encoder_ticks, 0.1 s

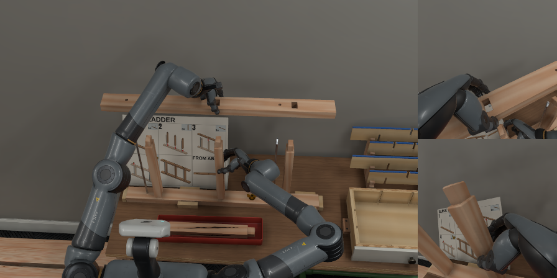R joints 68 82 -73 113 94 -17 65, 641 -139 222, 2 81 -59, 100 -3 0, 38, tips 16 19 124, 26 73 125, 6 74 125, -14 43 56. L joints 125 19 -70 24 -85 82 -139, 639 -133 531, 0 -31 -95, -100 0 0, 51, tips 17 -18 124, 27 -85 124, 6 -85 124, -14 -43 56. Torso joints 523. Base. Camera -588 -267 1692, 68 9 -73, 8 -100 -5
2826,2987,1223,3330,3121,1855,2783,38,16,19,124,26,73,125,6,74,125,-14,43,56,3469,2270,1253,2320,1079,2976,470,51,17,-18,124,27,-85,124,6,-85,124,-14,-43,56,523,0,0,2048

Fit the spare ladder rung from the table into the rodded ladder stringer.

2825,2986,1212,3332,3109,1866,2791,23,20,46,116,25,59,122,6,58,119,-13,43,56,3468,2277,1253,2334,1078,2976,476,36,21,-49,116,28,-70,123,4,-69,120,-13,-42,56,524,0,0,2048
